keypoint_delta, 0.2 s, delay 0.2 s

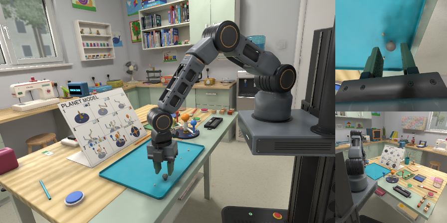R -41 388 591, 0 100 0, 95 0 -31, 36. Base. Camera 437, -2 28 96, 100 8 0

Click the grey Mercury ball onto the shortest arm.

R500504500499500500499500500 B500500500
